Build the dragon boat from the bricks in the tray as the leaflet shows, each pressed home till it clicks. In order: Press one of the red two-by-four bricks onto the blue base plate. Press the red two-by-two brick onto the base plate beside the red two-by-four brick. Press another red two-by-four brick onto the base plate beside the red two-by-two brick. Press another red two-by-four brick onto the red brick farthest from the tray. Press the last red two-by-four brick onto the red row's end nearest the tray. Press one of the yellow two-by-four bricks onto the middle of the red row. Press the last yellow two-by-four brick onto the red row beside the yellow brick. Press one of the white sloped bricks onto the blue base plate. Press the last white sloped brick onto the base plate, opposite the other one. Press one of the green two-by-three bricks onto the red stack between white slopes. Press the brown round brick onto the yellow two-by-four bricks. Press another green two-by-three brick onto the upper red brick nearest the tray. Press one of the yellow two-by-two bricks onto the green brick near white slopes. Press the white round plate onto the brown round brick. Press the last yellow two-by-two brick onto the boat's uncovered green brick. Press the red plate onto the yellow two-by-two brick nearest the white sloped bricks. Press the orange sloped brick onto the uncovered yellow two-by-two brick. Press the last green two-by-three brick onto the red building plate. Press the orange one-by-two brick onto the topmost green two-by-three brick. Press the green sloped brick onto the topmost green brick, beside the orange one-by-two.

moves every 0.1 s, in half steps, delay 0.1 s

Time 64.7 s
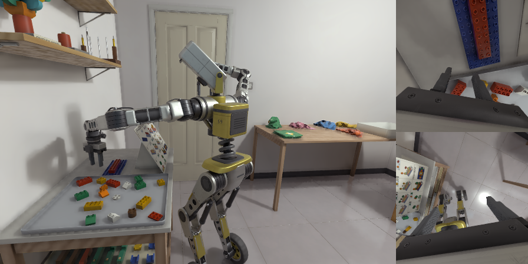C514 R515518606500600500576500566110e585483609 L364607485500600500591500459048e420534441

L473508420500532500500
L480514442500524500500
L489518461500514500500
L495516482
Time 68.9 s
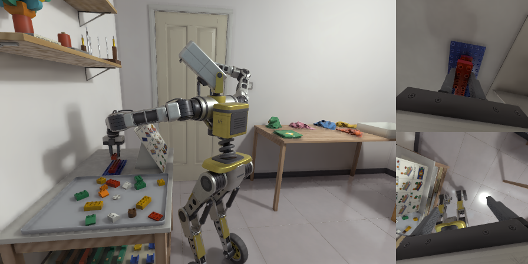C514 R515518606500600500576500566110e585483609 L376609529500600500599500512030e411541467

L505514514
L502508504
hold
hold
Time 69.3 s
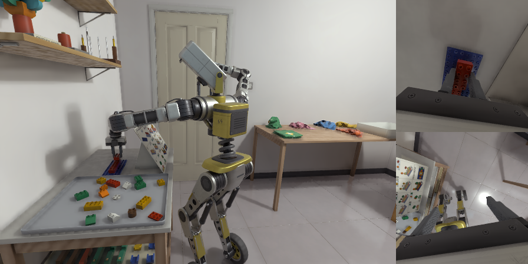C514 R515518606500600500576500566110e585483609 L377612530500600500599500515030e411542468

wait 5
L498504500
L498508500502500500500
L500512500
L500512500
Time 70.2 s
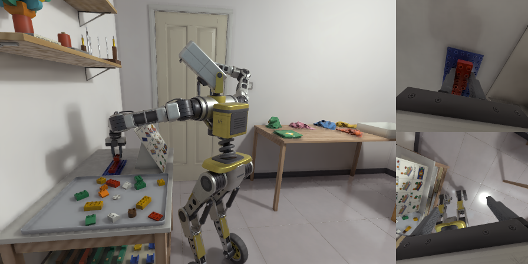C514 R515518606500600500576500566110e585483609 L377613530500600501599500515030e411543468

L500518500
L502526498498500500500
L504536496496500498500
L504544494
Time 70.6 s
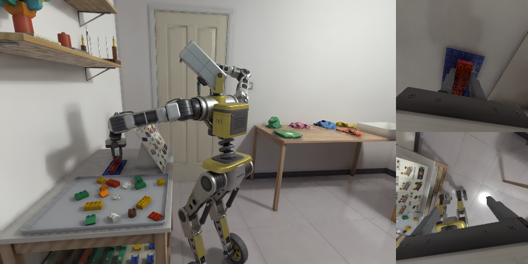C514 R516518606500600500576500566110e585483609 L377615530500600501599500515030e411544469

L505548492
hold
hold
hold
L502524496
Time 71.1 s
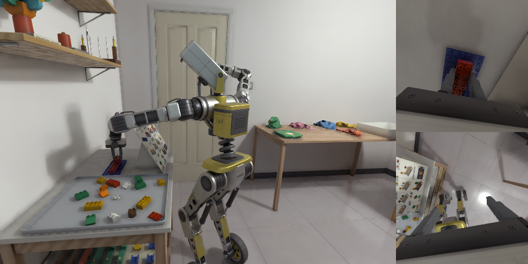C514 R516518606499600500576500566110e585483609 L377615530500600501599500515030e411544469

L500506498498500500514
L500502500
L500500500
hold
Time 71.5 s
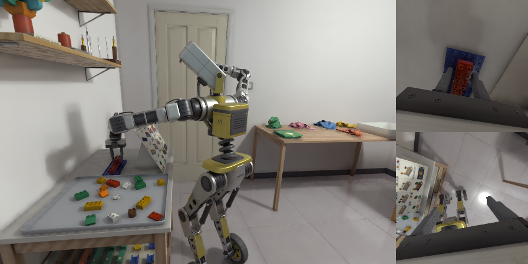C514 R515518606500600500576500565110e585483609 L376615530500600500599500515044e411544469

hold
hold
L500488500
L500474498
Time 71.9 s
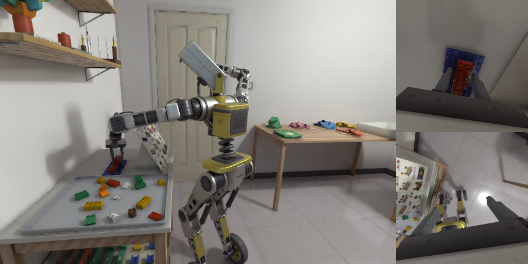C514 R515518606500600500576500566110e585483609 L377614530500600500599500515044e411543469

L503468492500496500500
L505470480500492500500
L511478459500482500500
L513486435500472500496
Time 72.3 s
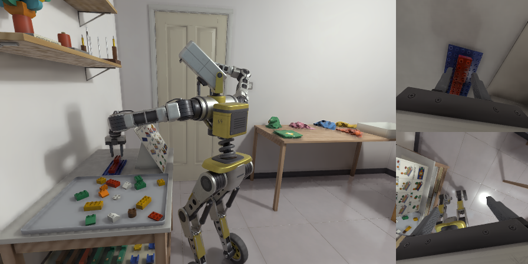C514 R515518606500600500576500566110e585483609 L377608527500600500598500519044e411541463

L514494421500468498500
L512496415500466498500
L512498413500464500500
L512498411500462500500
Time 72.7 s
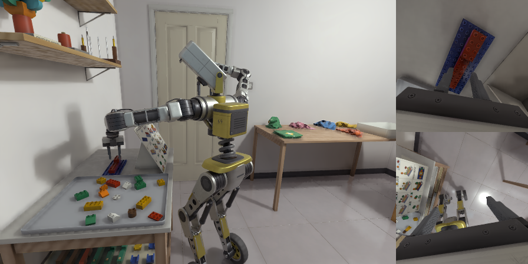C514 R515518606500600500576500566110e585483609 L380606510500600500590500543040e417536447

L512500411500464500500
L514500411500464498500
L518502411500464498500
L522502413500464500500
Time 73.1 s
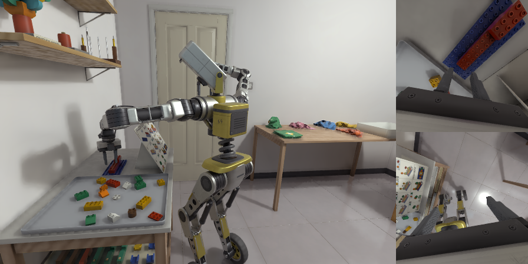C514 R515518606500600500576500566110e585483609 L383606491500600501575500566040e425529433

L530504416498464500500e548468447
L536506420498464498500e547472455
L539506429500466500500e547472461
L543510435500470500500e547472465
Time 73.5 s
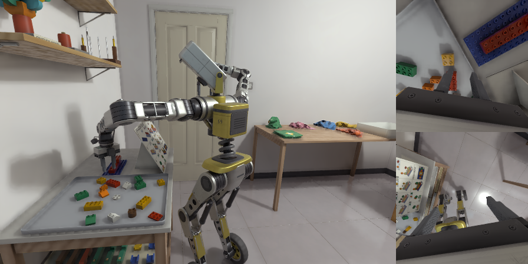C514 R515518606500600500576500565110e585483609 L390607473500600500554500584040e436522423

L535516452500478500500
L524518472500486500500
L511516487
L502510496
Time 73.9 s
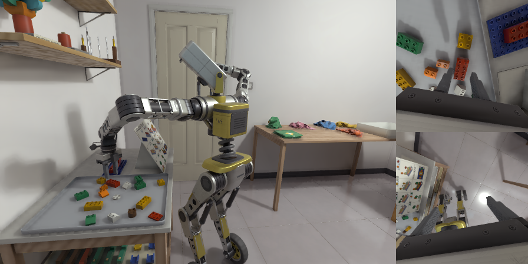C514 R515518606500600500576500566110e585483609 L397610464500600500541500591040e441519420

hold
hold
hold
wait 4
L502512500
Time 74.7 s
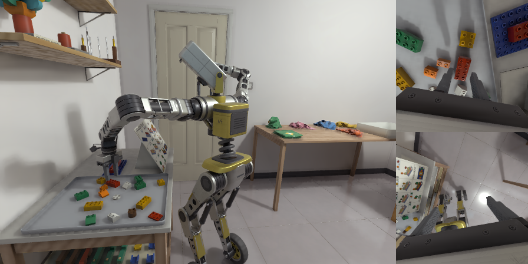C514 R515518606500600500576500566110e585483609 L397611464500600500542500591040e440519420

L502524500500498498500
L500532500
L500534500500500500500
L500528500
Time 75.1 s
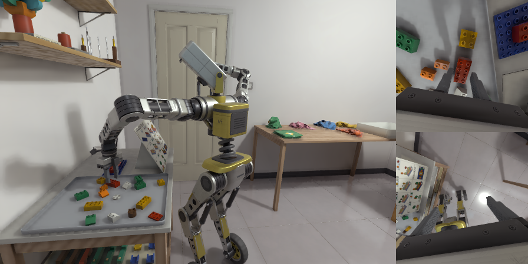C514 R515518606500600500576500566110e585483609 L397616464501600500541500591040e438520422

L500516500
L500508500
hold
hold
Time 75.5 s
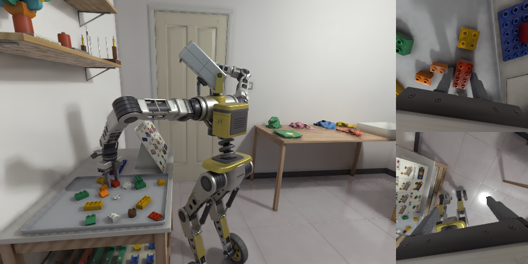C514 R515518606500600500576500566110e585483609 L397620464501600500541500591040e436521423

L500498500500500500460
hold
hold
hold
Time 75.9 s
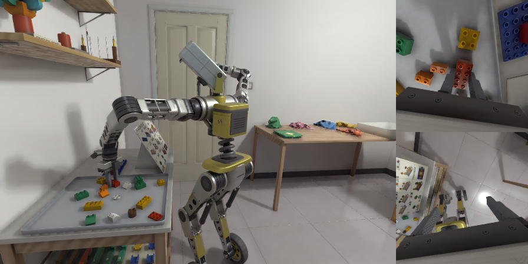C514 R515518606500600500576500566110e585483609 L397620464501600500541500591030e437521422

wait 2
L500490500
L500476502500502500500
L495464512500510500500
L488458525500520500500
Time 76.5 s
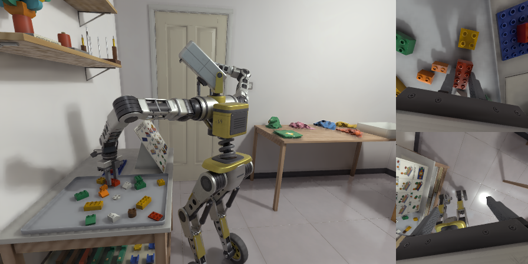C514 R515518606500600500576500566110e585483609 L397616464500600500542500591030e438520422

L481464545500536500500
L474472560500550500500
L469482570500558500500
L467490574500560500500
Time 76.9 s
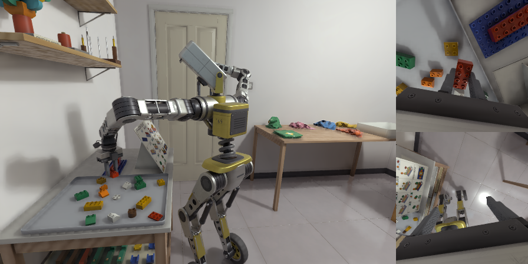C514 R515518606500600500576500566110e585483609 L391609477500600500572500570030e432524426

L467496576500560500500
L467498576500560500500
L469502568500556500500
L474506556500548500500
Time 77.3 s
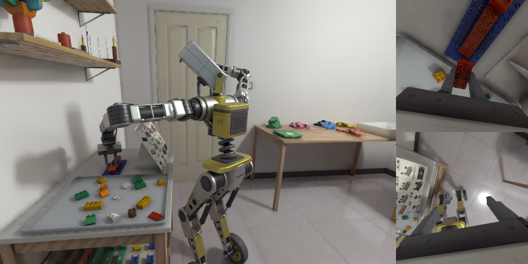C514 R515518606500600500576500566110e585483609 L385608491501600500593499537030e423531436

L483512539502534502500
L490516523502520502500
L495514510500508500500
L498510502
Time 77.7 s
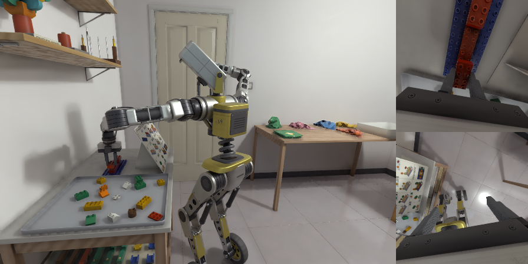C514 R515518606500600500576500566110e585483609 L382611499500600500599500515030e420534441

hold
hold
hold
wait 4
L500504500
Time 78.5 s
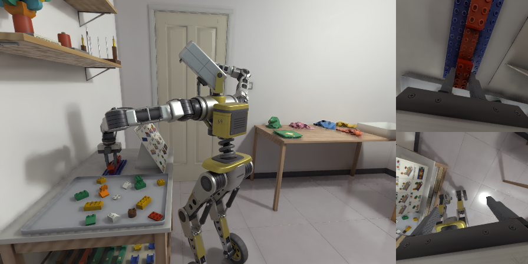C514 R515518606500600500576500566110e585483609 L381611498500600500599500515030e420534442

L498508502502502502500
L498510502
L500512500
L502518498
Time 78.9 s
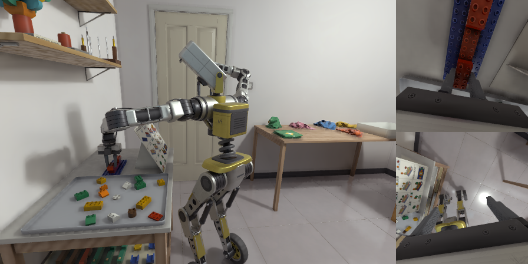C514 R515518606500600500576500566110e585483609 L381614499500600501599500515030e419535442

L502526498498500498500
L504534496
L506542494
L506544494498500498500
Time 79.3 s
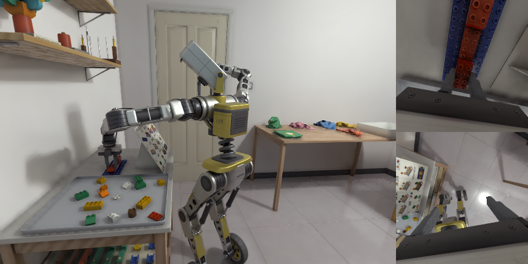C514 R516518606499600500576500566110e585483609 L381615499500600500599500515030e419535443

hold
L496506500500500498500
hold
R496498500 L496506500500500500500
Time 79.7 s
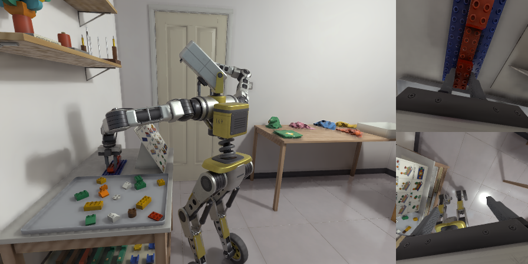C514 R515519606500600500576500566110e585483609 L380615499500600500599500515030e419535442

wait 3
L502504500
L502500500
hold
L500502498
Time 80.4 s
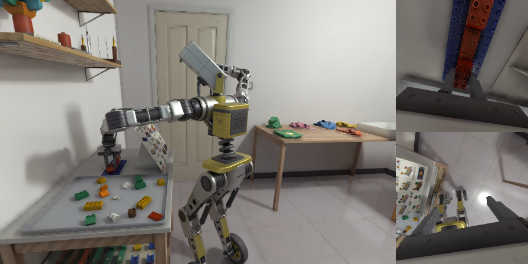C514 R515518606500600500576500566110e585483609 L381615499499600500599501515030e419535442

L500502498500500498514
hold
L500502500500500500500
hold
